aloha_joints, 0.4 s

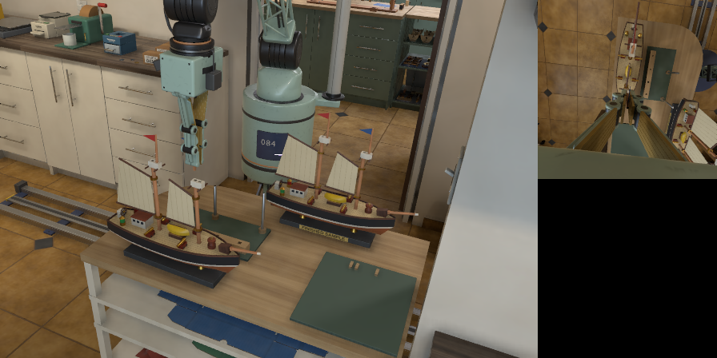R joints 5 36 86 -1 59 101, 864 -83 1138, -1 -2 -100, -96 28 0, 4. Torso joints 157. Base. Camera 1814 217 1635, -87 -12 -49, -16 99 4
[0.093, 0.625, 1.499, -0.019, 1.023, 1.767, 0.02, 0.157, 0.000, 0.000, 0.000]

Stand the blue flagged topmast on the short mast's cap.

[0.091, 0.629, 1.498, -0.014, 1.013, 1.766, 0.00, 0.157, 0.000, 0.000, 0.000]
